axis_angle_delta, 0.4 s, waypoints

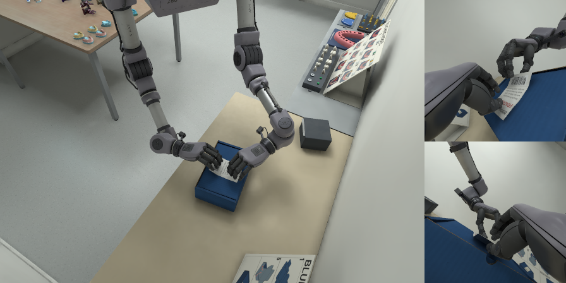R 455 -83 106, 64 54 -55, 42 35 84, 20, tips 15 26 124, 22 62 125, 5 61 125, -12 62 121, -31 63 110. L 514 -44 99, 5 -57 -82, -7 81 -58, 13, tips 16 -35 123, 22 -63 125, 5 -62 125, -12 -63 121, -32 -64 109. Base. Camera 928 -381 944, -53 31 -79, 47 88 3

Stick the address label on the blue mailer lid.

right position: -1.5 -1.1 0.3; rotation: -0.22 0.97 0.06 0.1; gripper: 0.5; thumb: 0.0 1.1 -0.2; index: 0.0 -0.6 -0.2; middle: 0.0 -0.2 -0.1; ring: 0.0 -0.5 0.0; little: 0.1 -0.6 0.0
left position: -0.3 0.1 -1.0; rotation: 0.05 0.49 0.87 0.7; gripper: 4.9; thumb: -0.8 3.7 0.1; index: 0.0 0.0 0.0; middle: 0.0 0.0 0.0; ring: 0.0 -0.1 0.0; little: 0.0 -0.1 0.0
base: 0.0 0.0 0.0
